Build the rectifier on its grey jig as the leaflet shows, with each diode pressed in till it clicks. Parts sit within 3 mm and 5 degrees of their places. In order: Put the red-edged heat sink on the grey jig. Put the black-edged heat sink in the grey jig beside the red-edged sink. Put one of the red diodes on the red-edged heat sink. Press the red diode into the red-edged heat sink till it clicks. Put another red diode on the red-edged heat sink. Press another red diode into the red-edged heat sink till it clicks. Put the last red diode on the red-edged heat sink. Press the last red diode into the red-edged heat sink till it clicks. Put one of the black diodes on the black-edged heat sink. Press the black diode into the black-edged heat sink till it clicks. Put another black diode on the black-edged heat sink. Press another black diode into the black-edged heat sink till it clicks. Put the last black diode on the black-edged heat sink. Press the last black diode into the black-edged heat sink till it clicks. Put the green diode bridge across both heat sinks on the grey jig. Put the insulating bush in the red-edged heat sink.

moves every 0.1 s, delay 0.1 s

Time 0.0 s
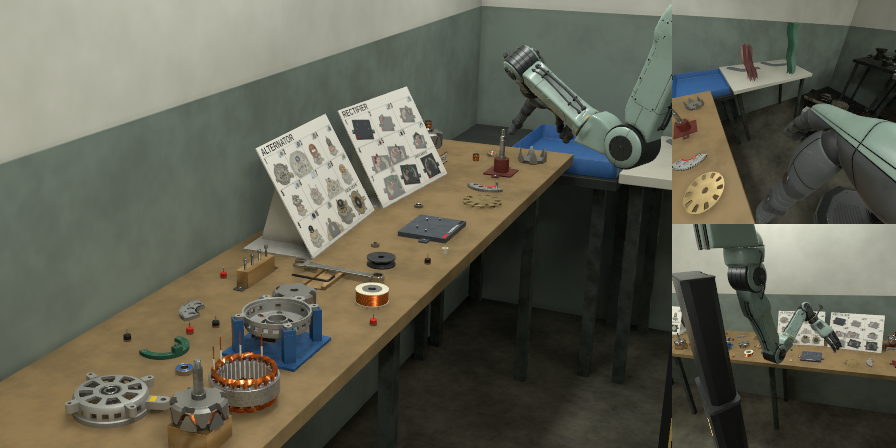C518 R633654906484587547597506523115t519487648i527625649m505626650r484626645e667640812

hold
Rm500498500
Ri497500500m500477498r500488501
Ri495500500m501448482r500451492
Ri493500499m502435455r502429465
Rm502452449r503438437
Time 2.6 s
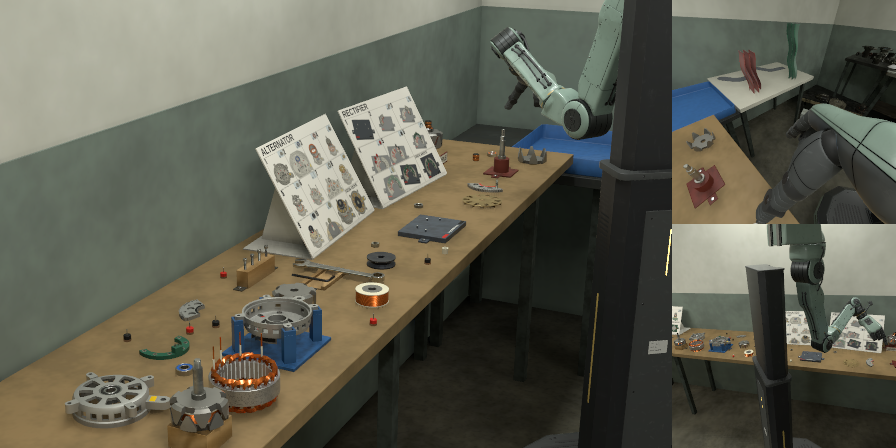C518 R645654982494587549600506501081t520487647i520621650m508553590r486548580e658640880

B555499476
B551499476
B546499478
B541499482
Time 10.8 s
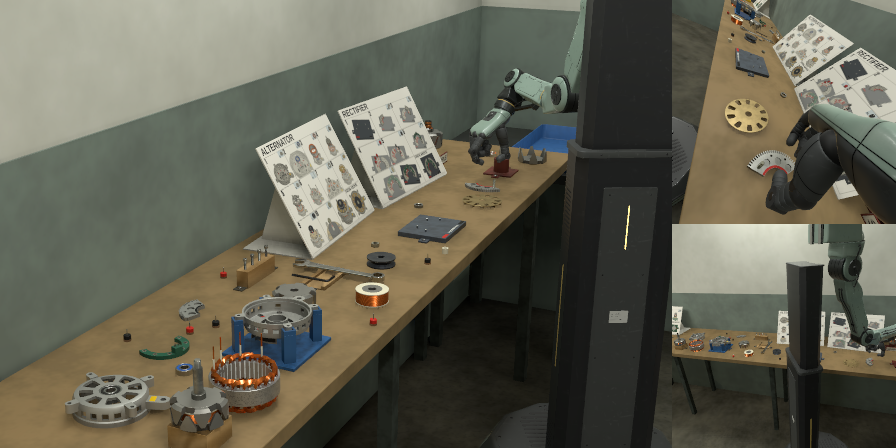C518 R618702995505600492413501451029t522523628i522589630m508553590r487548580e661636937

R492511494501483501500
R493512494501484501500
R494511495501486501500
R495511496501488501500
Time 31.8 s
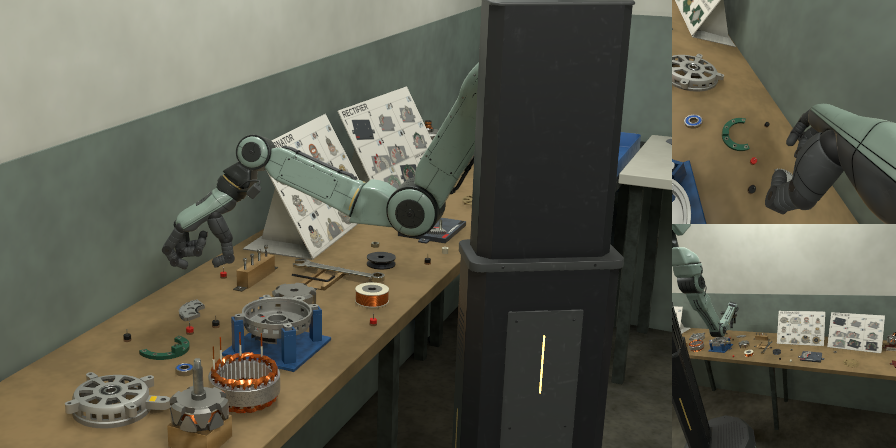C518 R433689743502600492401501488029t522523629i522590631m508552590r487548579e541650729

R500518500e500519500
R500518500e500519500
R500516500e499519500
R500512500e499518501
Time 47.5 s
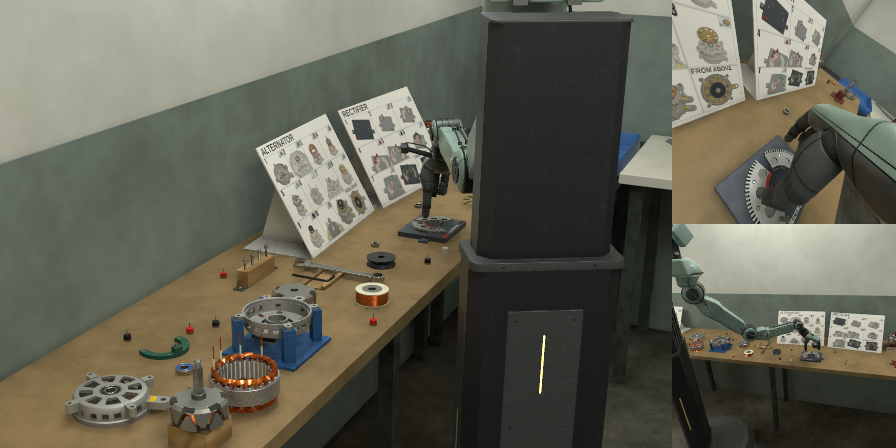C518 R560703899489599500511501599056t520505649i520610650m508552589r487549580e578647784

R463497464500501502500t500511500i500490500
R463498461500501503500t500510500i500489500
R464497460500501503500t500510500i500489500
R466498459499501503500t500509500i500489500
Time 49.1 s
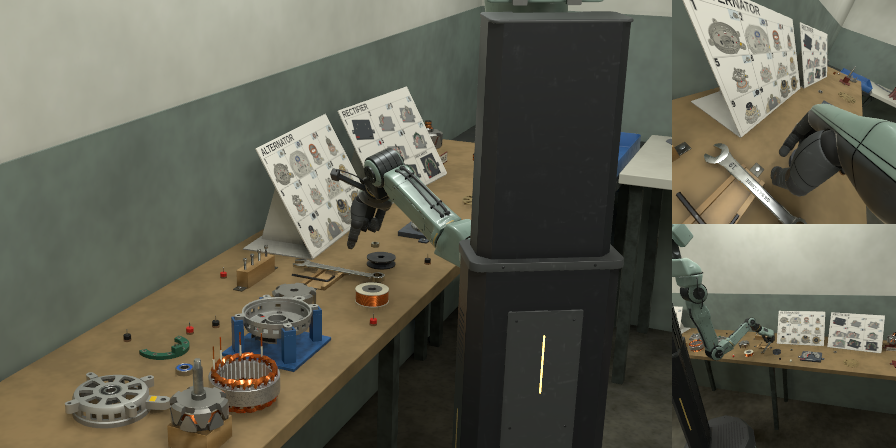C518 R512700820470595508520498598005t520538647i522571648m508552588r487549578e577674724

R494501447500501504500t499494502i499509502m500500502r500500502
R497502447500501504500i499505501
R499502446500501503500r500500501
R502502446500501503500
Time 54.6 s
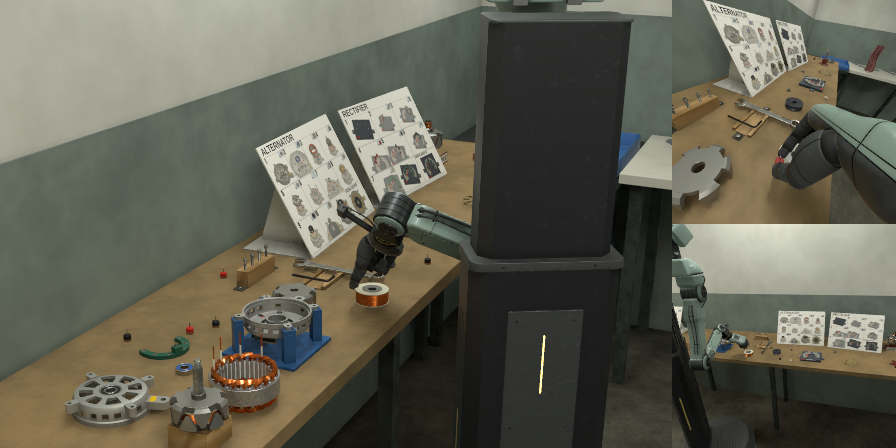C518 R513703772460590516535499594002t520541649i521571650m508553581r486550572e609672707

R496493551501507500500m500501497
R499494552501508500500r500501498
R502496552501508500500
R504496551501508500500
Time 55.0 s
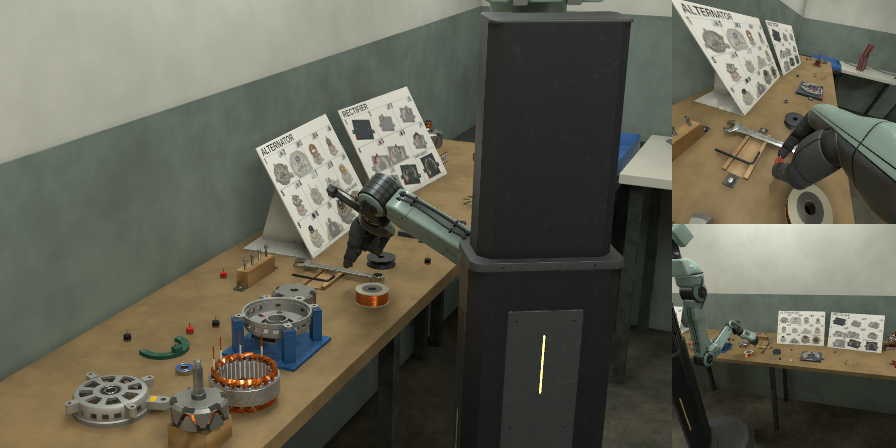C518 R511700795462590520544499590002t520541649i521571650m508554577r486551569e592674709

R507497551501508500500
R510498551502508500500
R513498550501508499500
R515499549501508499500
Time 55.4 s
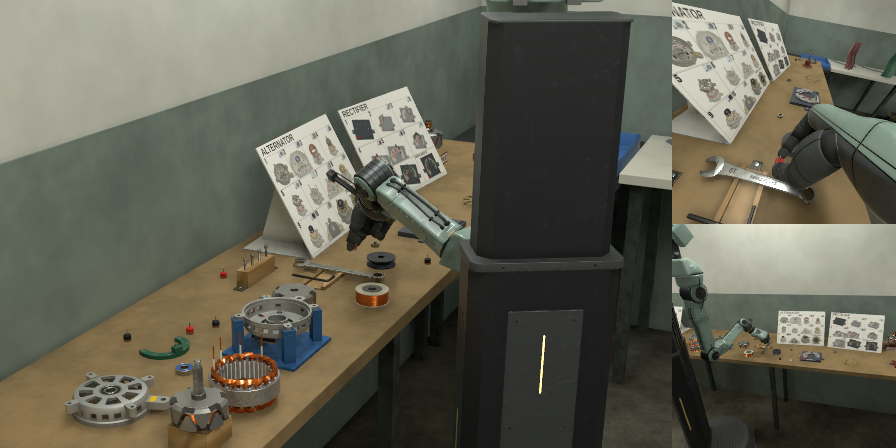C518 R514699818464590525554499584002t520541649i521571650m508554577r486552568e581675718

R517500548501508500500
R519500547501508500500
R522500546501508500500
R524501545501507500500
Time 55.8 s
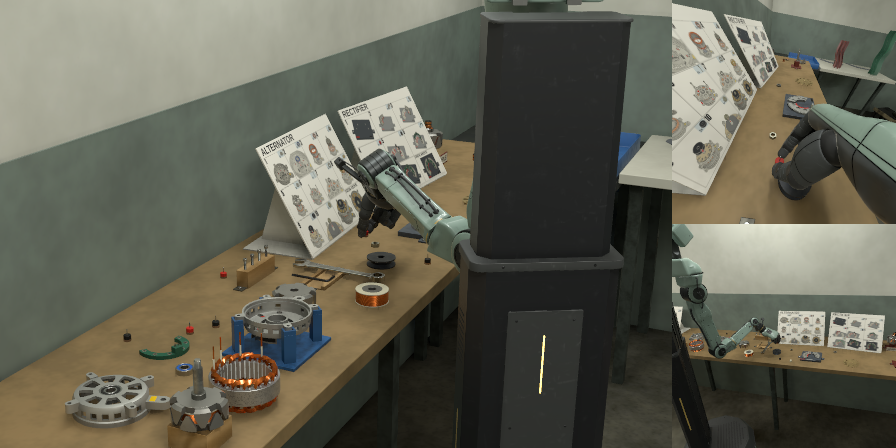C518 R522699840467590528563499577002t520541649i521571650m508554577r486552568e573673730

R526503544501507499500
R527503544501507499500
R529504542501507500500
R531504541501507500500
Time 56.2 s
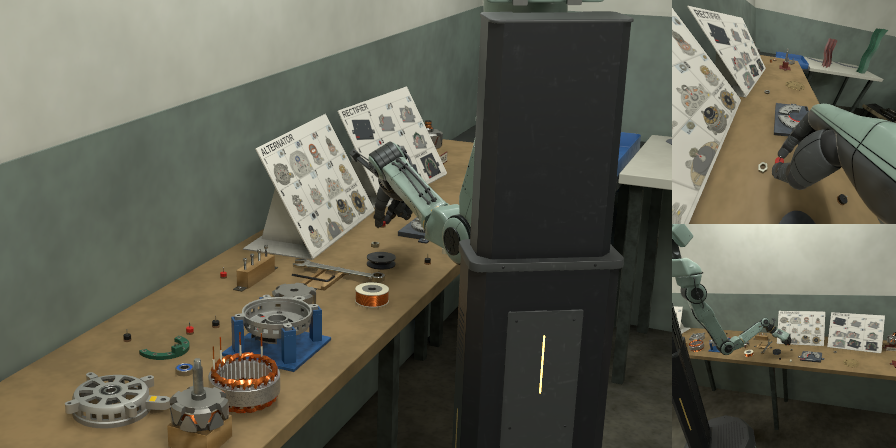C518 R532700858470590532570498571002t520541649i521571650m508554577r486552568e570670743

R533506539500506499500
R534507537500505499500
R531507533501505500500
R528508528501504500500
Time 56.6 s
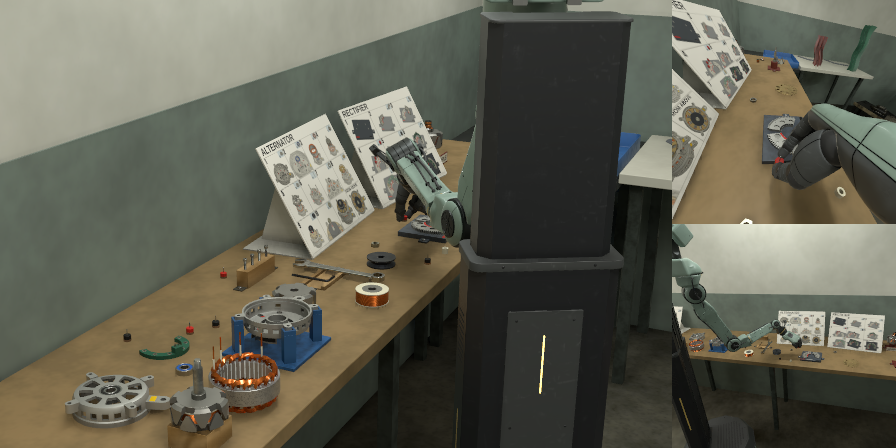C518 R549702878474590534577498564002t520541649i521571650m508554577r486552568e571665755

R523509521501503500500
R517509515
R510508509
R505508504500501499500
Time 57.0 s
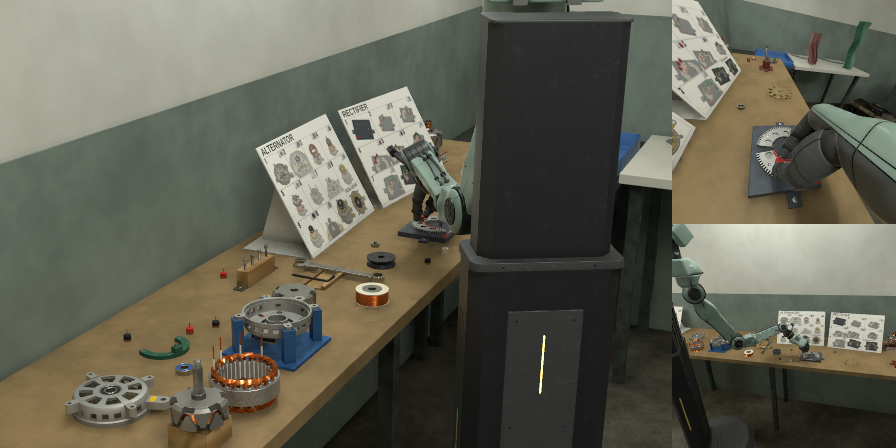C518 R560706888475590536579498561002t520541649i521571650m508554577r486552568e573662763

R501505501t502506499i501493498m500500499
R499503500t502504499i501496498m500500501r500499501
Rt501504499m500499503r500499503
Ri500497499m500499504r500499504
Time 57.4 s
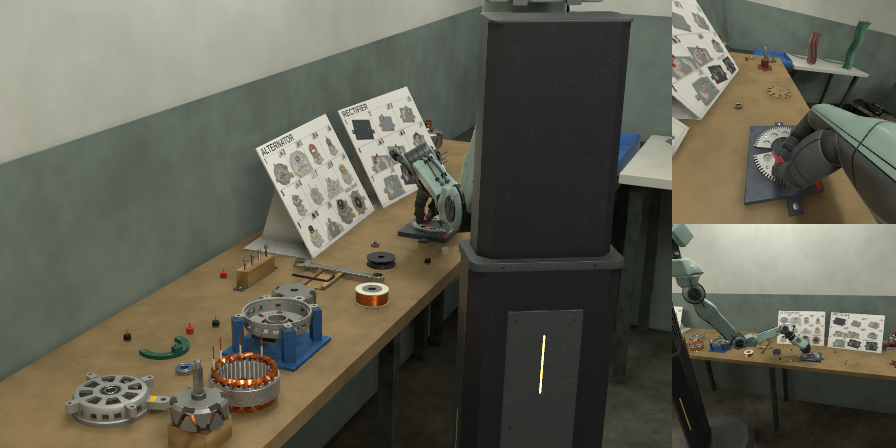C518 R561708889476590536580497560003t520541649i521571650m508554577r486551568e573662764

Rm500499503
hold
R500500500500501501500
R501500499499500503500
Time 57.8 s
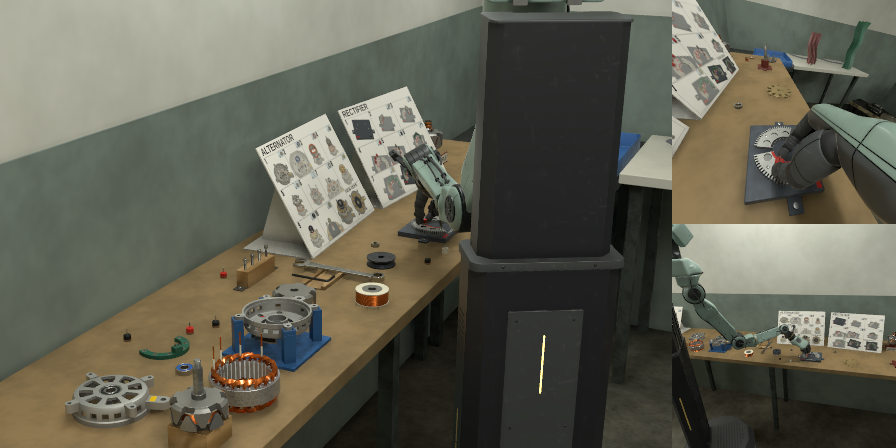C518 R561708889476590536580497560002t521541649i521572650m508553580r487550572e573662763

R502500499497500504500m500500502r500499501
R502501500497500504500
R501502501498500504500
R501503500498500503500
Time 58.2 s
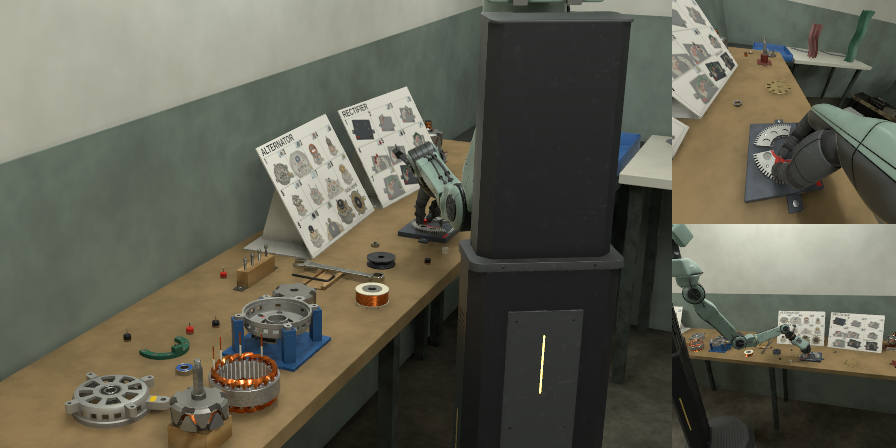C518 R561709889471590533580503560002t521541649i521572650m508553582r487550572e574661764

R500502500
R500502499
R500502499
R500502500
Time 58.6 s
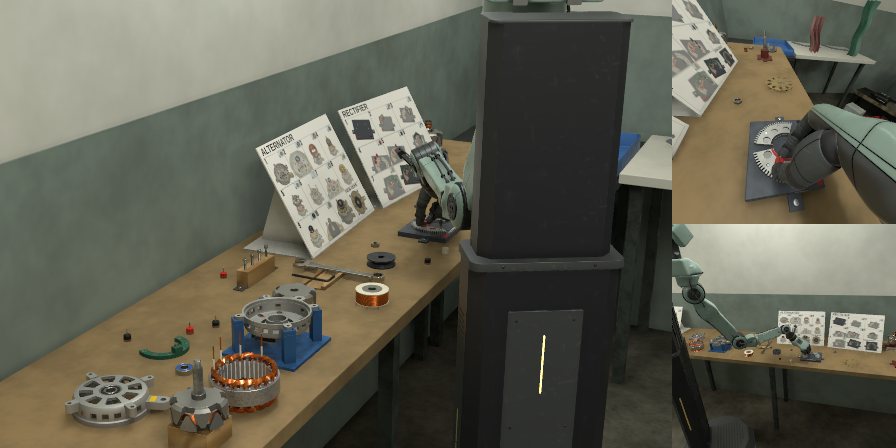C518 R561710889469590532580507560002t521541649i521572650m508553582r487549573e574661765

hold
R500501500
hold
hold
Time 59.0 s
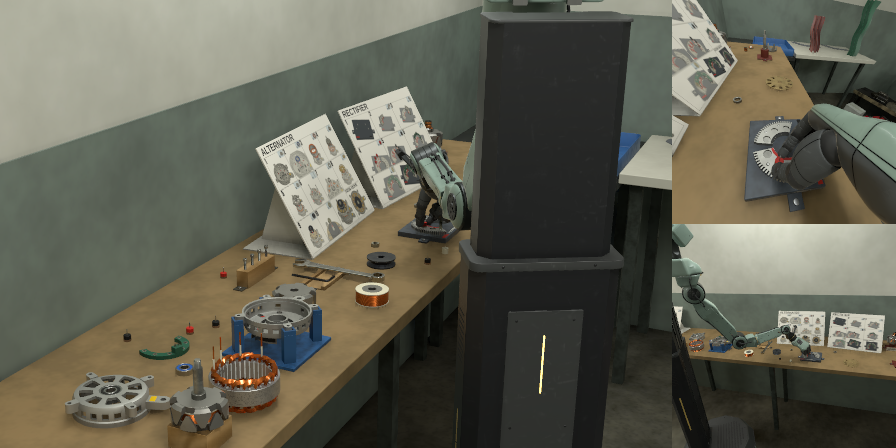C518 R561710889469590532580506560002t521541649i521572650m508553582r487549573e574661765

Rt500503499i501495499
Rt500502500i500498500
Rt500499500i500501500
hold
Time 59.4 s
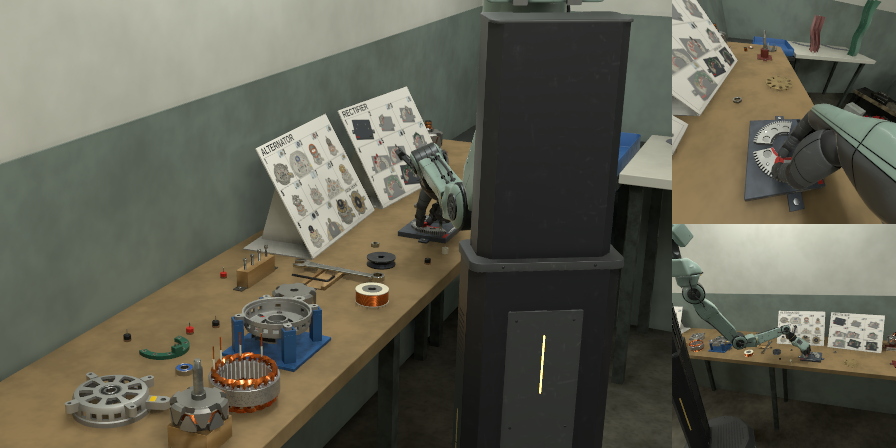C518 R561710889469590532580506560003t521541649i521572651m508553582r487549573e574661765

Rt500499500
Rt500499500i500501500
Rt500498500i500502500
Rt500494500i499506500m500500501r500500501
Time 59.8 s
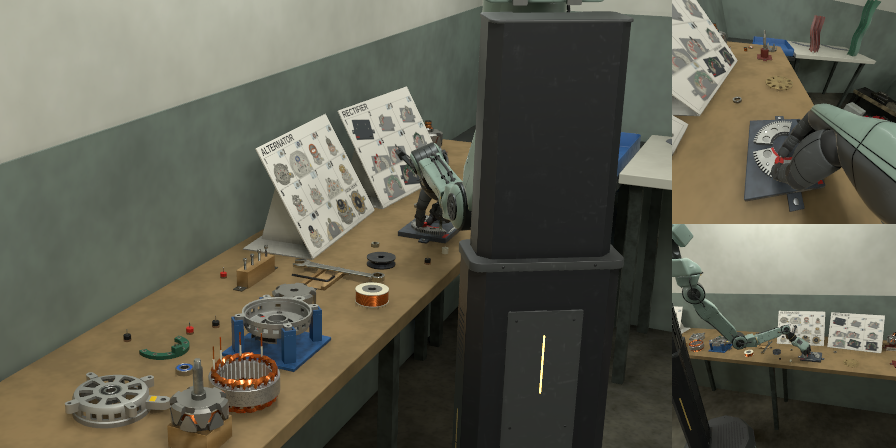C518 R561710889469590532580507560004t521540649i521573650m508553583r487549573e574661765

Rt499493500i499504500m500500503r500499504
Rr500499505
Rt499499500m500500503r500499505
Rm500500503
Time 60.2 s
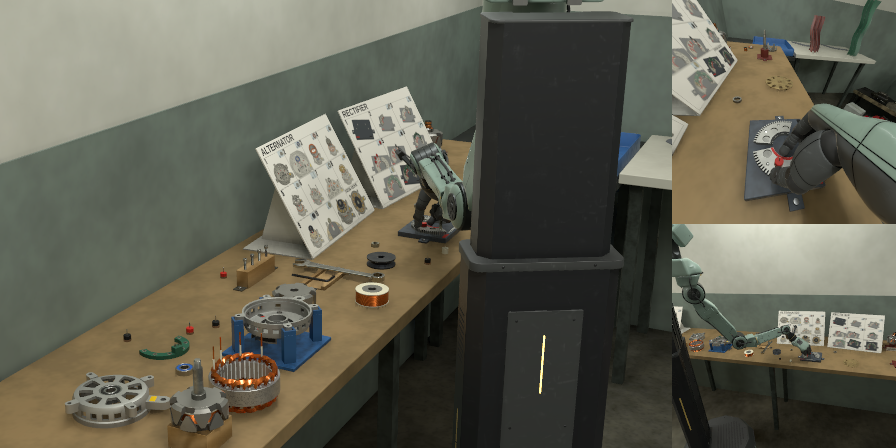C518 R561711889469590532580507560012t520534649i520578650m508553584r487549575e574661765

Rr500500502
Rt500501500m499500503
hold
Rt500501500i500498500
R500497500t500505500i501495500m500500501
R499493501t500506500i501493500
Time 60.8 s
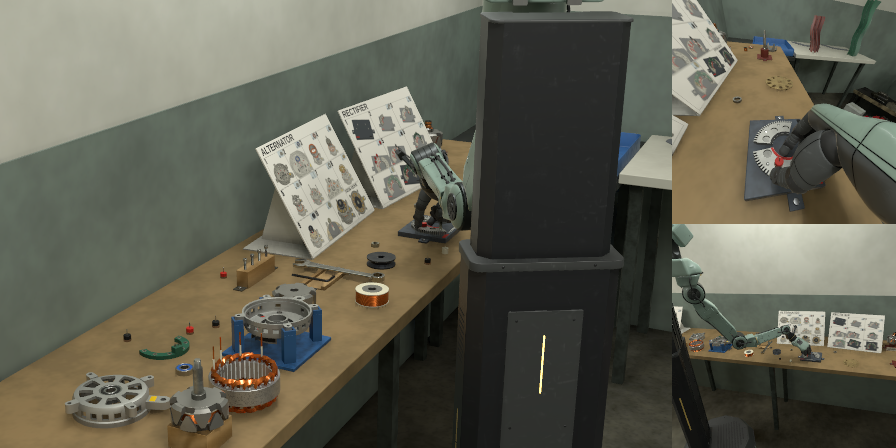C518 R561711889469590532580506560012t520534649i520578650m508552589r487548579e574661765

R499493501500501500500i501493500
Rt500505500i501494500
R500499500499501501500t500505500i501493500
Rt500505500i501494500
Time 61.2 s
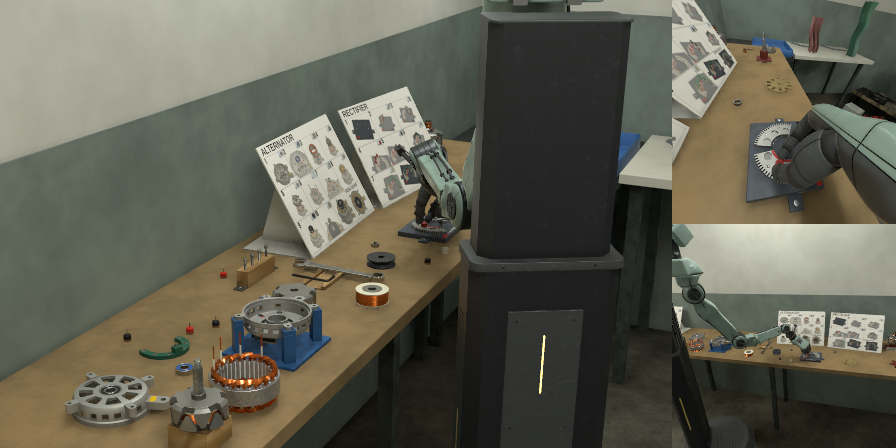C518 R561708889469590532580506559002t520540649i522571651m508552590r487548579e574661765

Rt499505500i500494500
R500500500500501500500t499505500
R500500500t500506499
R500501500t501504498i501495498m500500499
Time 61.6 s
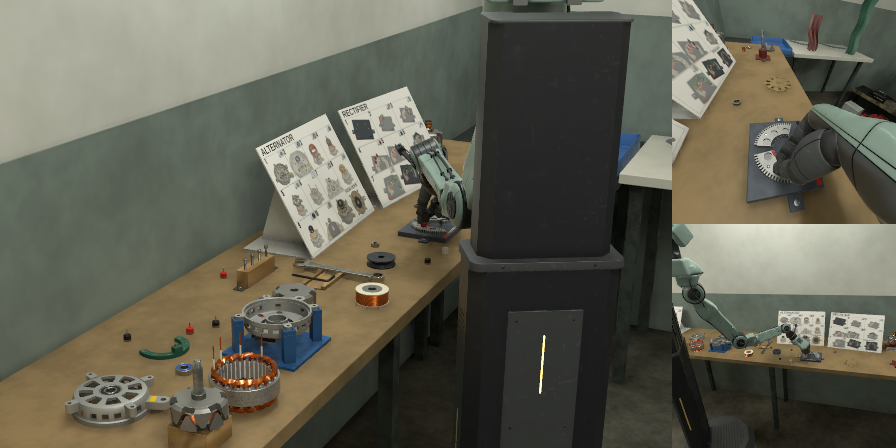C518 R561708889469590532581508558000t519546649i522564651m508552590r487548579e574660766

R500504500t501507497i501492497m500500497r500500498
R500506500t502510496i502489496m500500496r500500496
R500508499t501512496i501492497m500500496
R500510499i501494498m500500496r500500496
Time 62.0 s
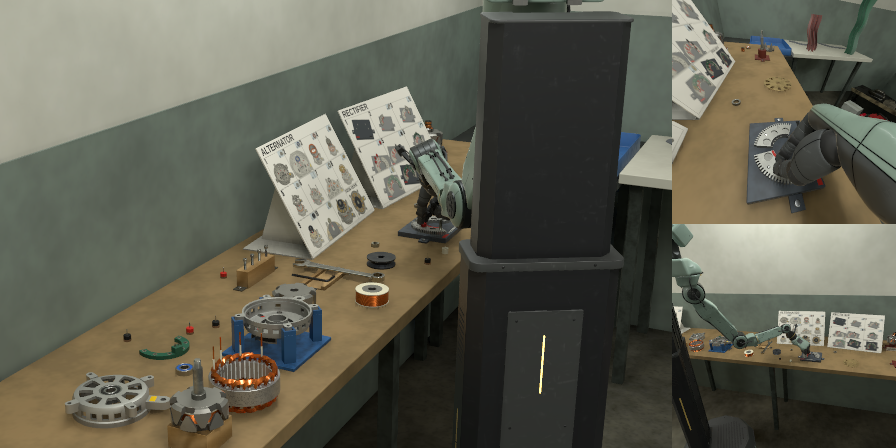C518 R561709889469589532581507558000t519545649i523560650m508552588r487548578e574660766

R499511498m500500496r500500497
R499512498
R500512499t502512496m500500496r500501497
R501512499
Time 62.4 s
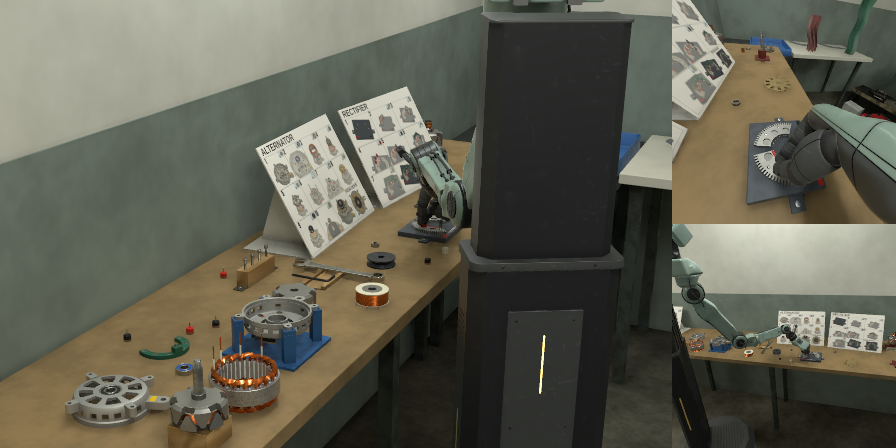C518 R561709890469589533581507558000t519545649i523559649m508553582r487548573e574660766

R499512499t501512496i501493497m500500496r500501497
R496512499m500500497r500501497
R497512498
R499512496t501512497m500501498r500501498
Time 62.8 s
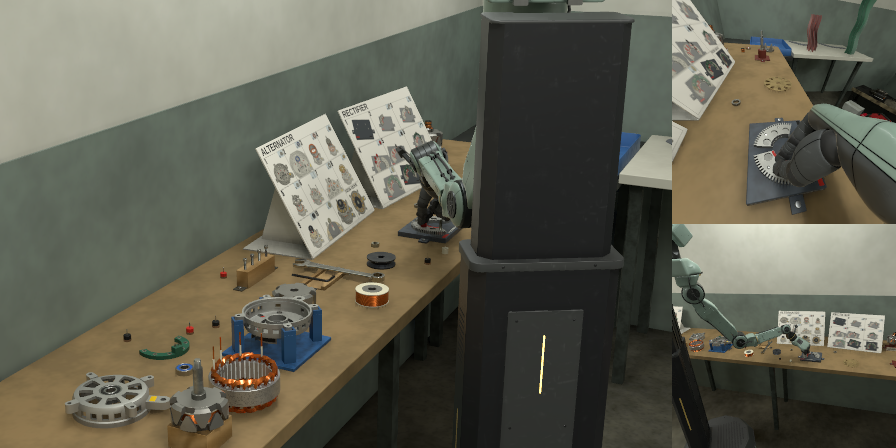C518 R561709890469589533581507558000t519545649i523559649m508553578r487550570e574660766

hold
R499512497r500502499
R499512498
hold
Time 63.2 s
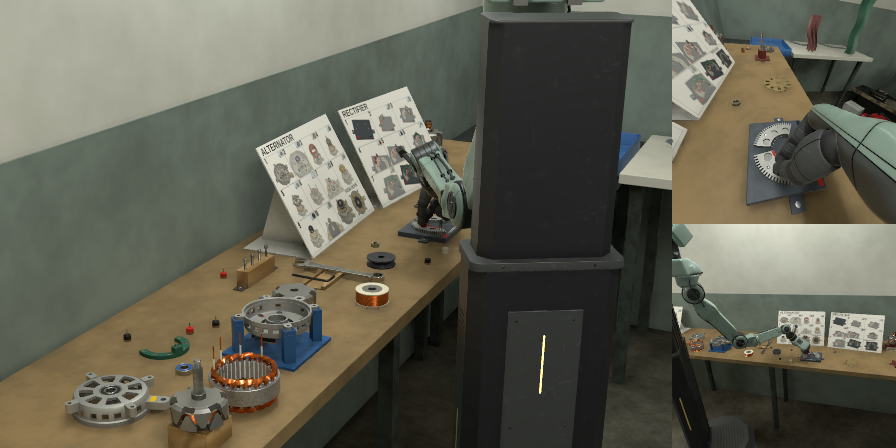C518 R561709890468589533581507558000t520545649i523559649m508554576r487551568e574660766

hold
R498506498t501508497i501495498
R498500498t500502500i500499500
R498499498t500499500i500501500
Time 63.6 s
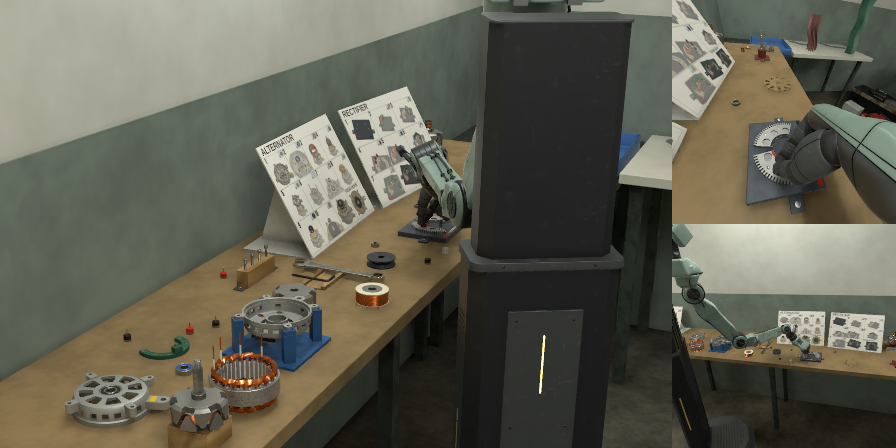C518 R561709890468589533581508558000t520544649i523559649m508554576r486552568e574660766

hold
Rt500499500
R499500498t500499500i499501500
Rt500496500i499504501
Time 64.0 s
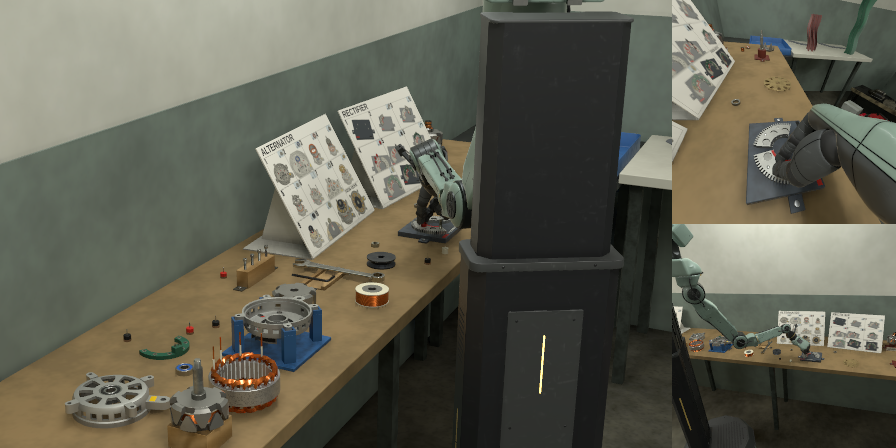C518 R561709889469589532581508558000t519543649i523560650m508554576r486552568e574660766

Rt501493499i498514502m500499504r500498504
Rt500491499i497518500m500500507r500499506
Rt500490499i498517497m500500507r500499506
Rt500492500i498524495m500500507r500499506
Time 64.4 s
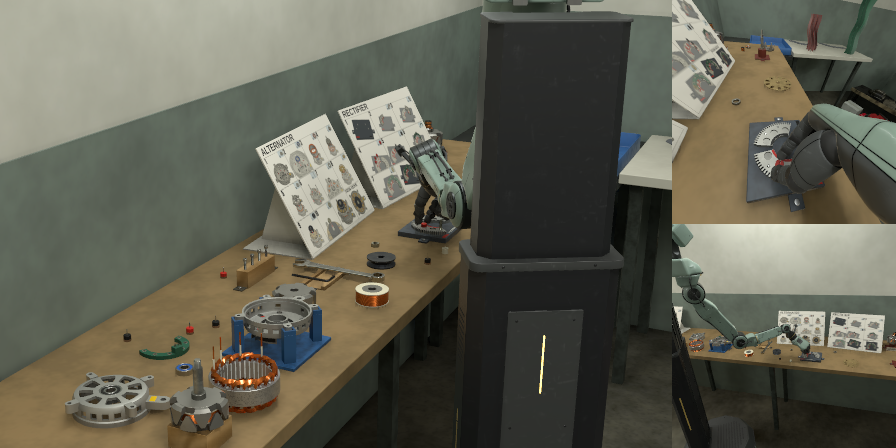C518 R561709889469590532581508558005t520537648i521569652m508553580r487551571e574660766

Ri499510499m500500503r500498505
Rt500499501i500501502m500500503r500498505
R500495500t500502500m500500503
R500489499t500503500i500494501
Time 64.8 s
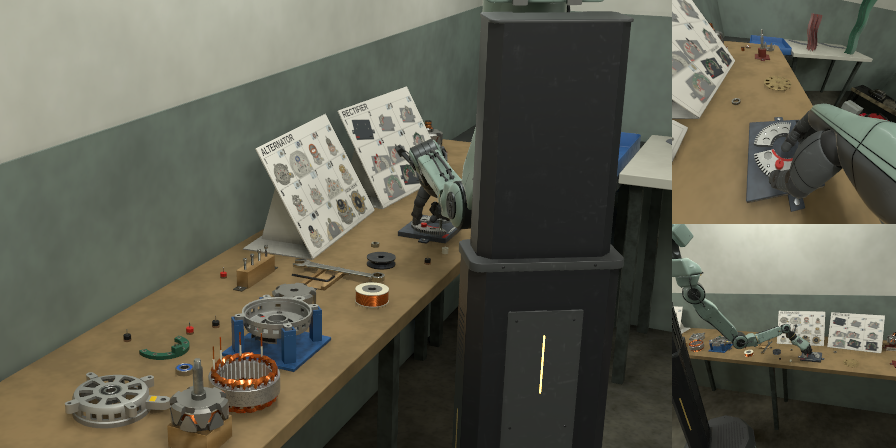C518 R561709889469590532581508558020t520529649i520584650m508553586r487549578e574660766

R496486493500498500500t500503500r500500501
R491486484500497500500m500500502
R485489474500495500500
R479492466500492500500
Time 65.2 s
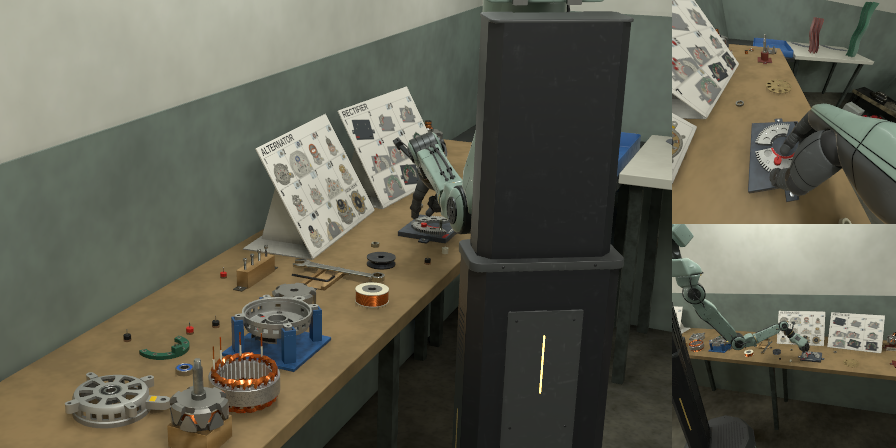C518 R559703885468590531580508560015t520532649i520580650m508553589r487548580e574662763

R475495460500490500500
R473496456501488500500
R471497455501487500500
R470498456500486500500
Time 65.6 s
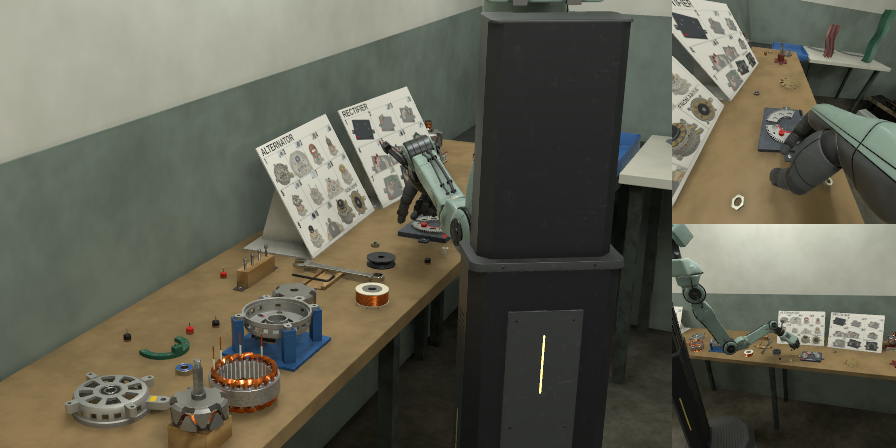C518 R547700866464589527569506572015t520533649i520580650m508553590r487549580e574669748

R469499456500485501500
R469500457500484501500
R469500458500483500500
R468499458500482500500
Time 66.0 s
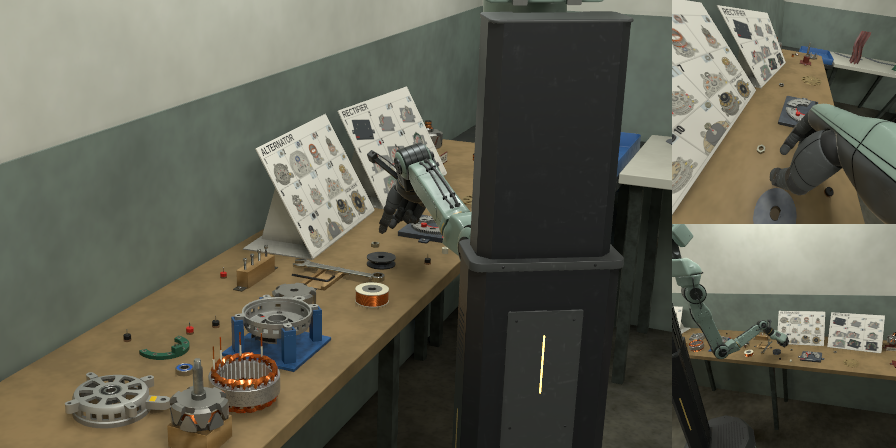C518 R533699846459589519551505586015t520533649i520580650m508553590r487549580e577673733

R467499458501482501500
R467500458501482501500
R467501458500481501500
R466500459500481501500
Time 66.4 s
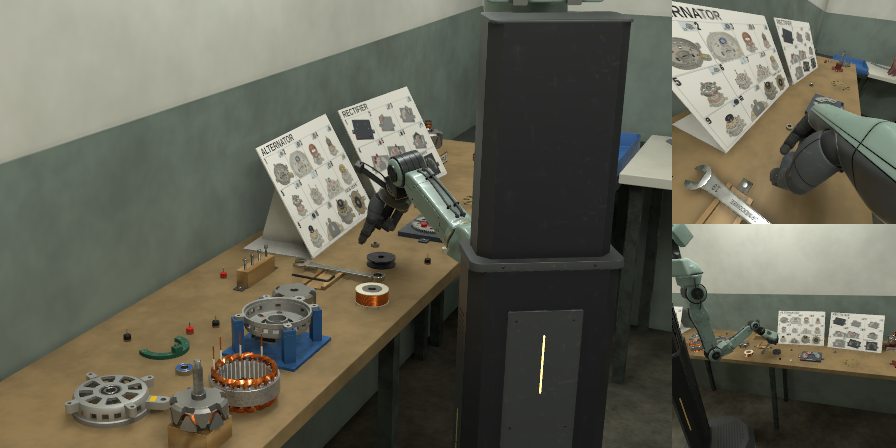C518 R519699827456589509526503596015t520533649i520580650m508553590r487549580e581674721

R466500460500481501500
R465501461500480501500
R465501461500480502500
R465501461501481502500
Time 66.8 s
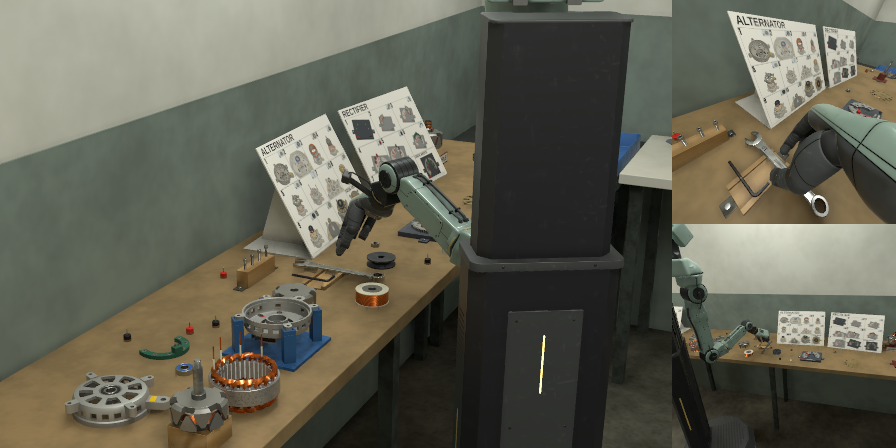C518 R503699809455589497497503600015t520533649i520580650m508553590r487549580e584675715

R465501461501481501500
R464501461500481501500
R462501462500481502500
R461501462500481502500
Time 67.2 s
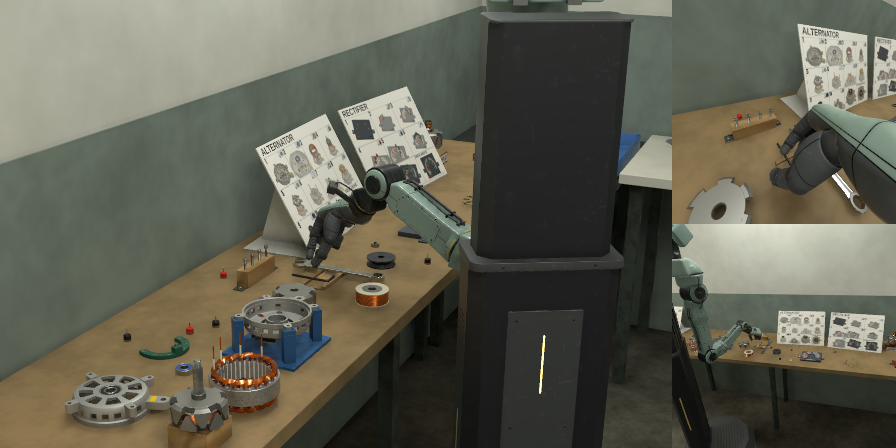C518 R488700791457589485469501595015t520533649i520580650m508553590r487549580e585675714

R461502462500481501500
R462502462500482501500
R461501462500483502500
R460502463499483502500
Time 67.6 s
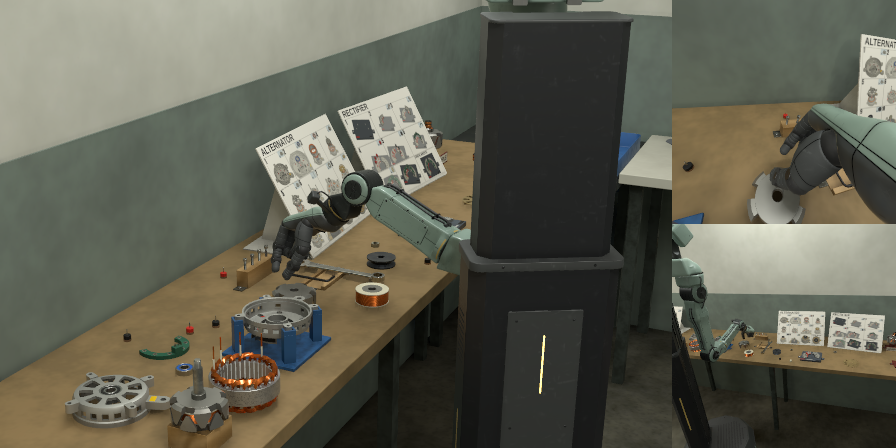C518 R471700774461589475445499583015t520533649i520580650m508553590r487549580e582675717

R460503464499484501500
R460503464500485501500
R458503464500486502500
R458504465500487502500
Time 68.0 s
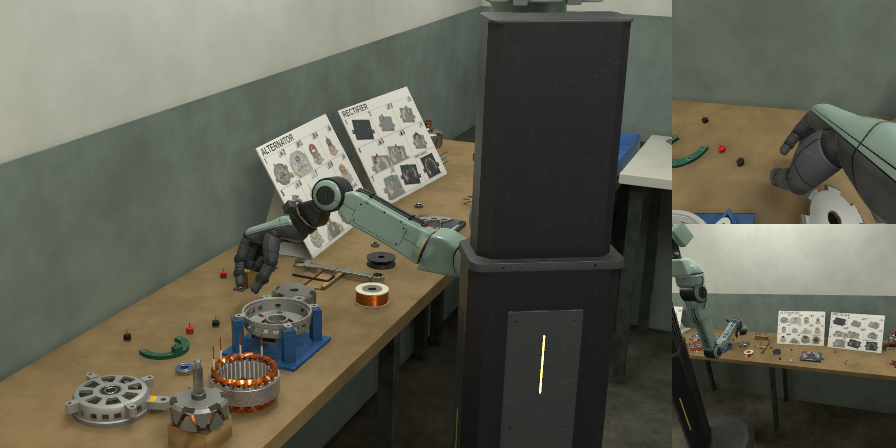C518 R454702757467588466426499568015t520533649i520580650m508553590r487549580e573674721

R462505468499489501500
R466505472499491501500
R471505477500493501500
R477505482500495501500
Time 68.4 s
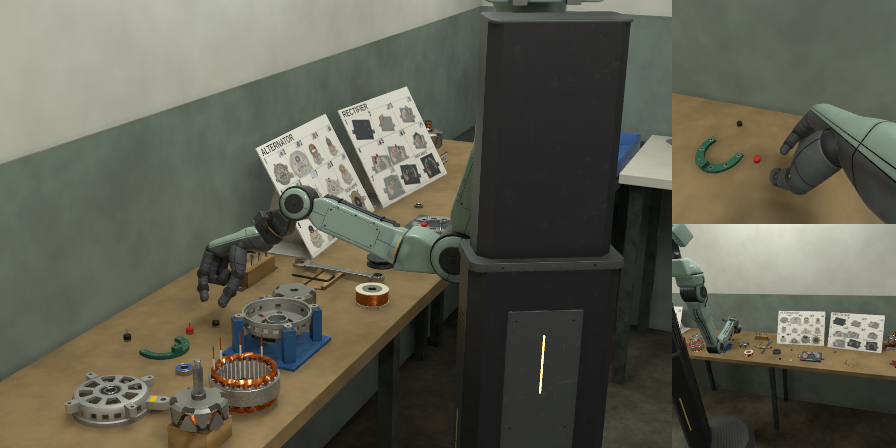C518 R438704744473588461417498555015t520533649i520580650m508553590r487549580e562672723

R485505488500497501500
R490505493
R495504497
R498502499500499501500
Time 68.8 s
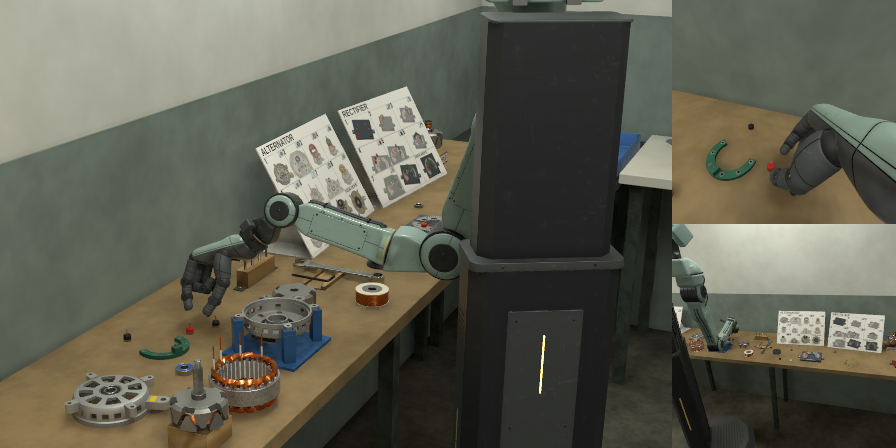C518 R432706739474588460415498552015t520533649i520580650m508553590r487549580e556670724

hold
R500500500500500500500
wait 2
R497503498
R494507495
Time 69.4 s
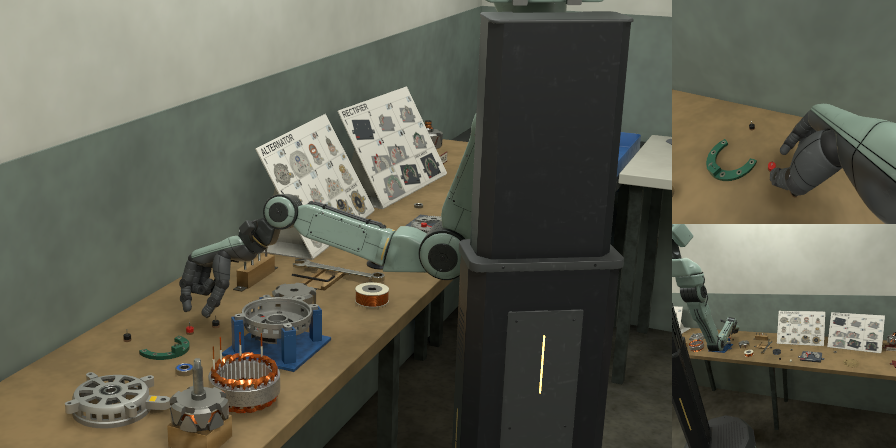C518 R432707739473588460414497551015t520533649i520580650m508553590r487549580e556670724

R492512494
R492515494499500500500
R496514496
R499512499
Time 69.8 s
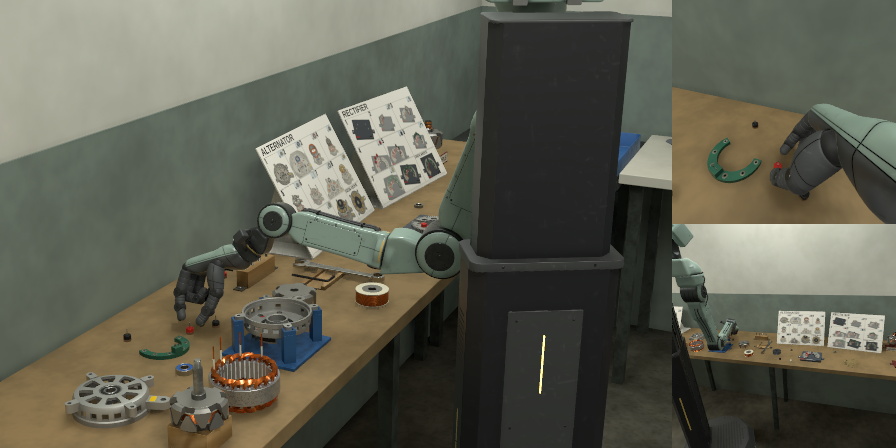C518 R428712736474588460414498551015t520533649i520580650m508553590r487549580e554670723

R500508500
R500504500
hold
R500501500
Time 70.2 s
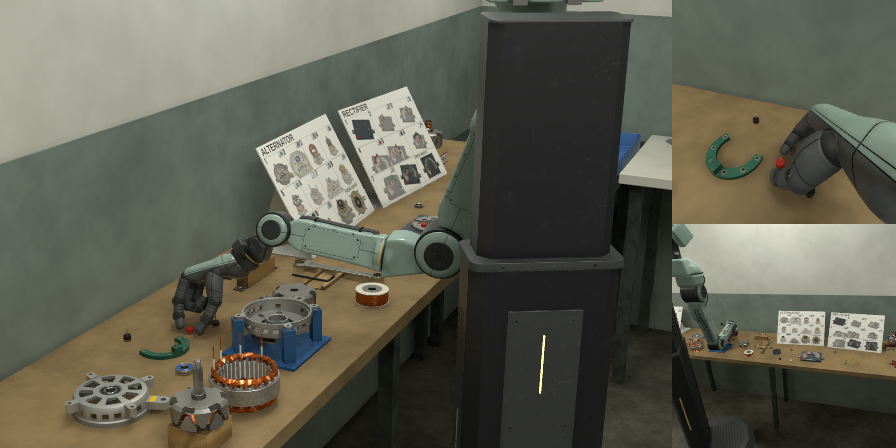C518 R428715736474587459414498551015t520533649i520580650m508553590r487549580e554670723

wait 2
Rt499503500i500496500
Rt500505500i501494500
Ri501494500
Rt499506500i501494500
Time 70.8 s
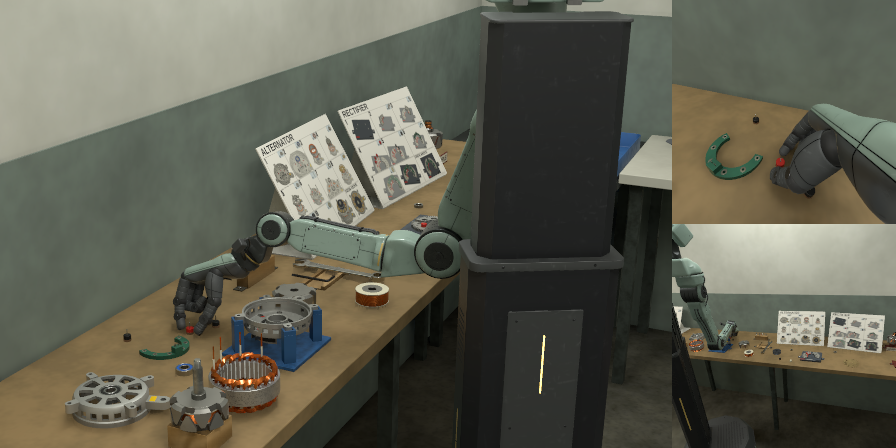C518 R428715736474587459414498551012t520534649i521577650m508553590r487549580e554670723

Rt499505500i501494500
Rt499505500i501494500
Rt499506500i500496500
Rt499505498i500496498m500500499r500500499
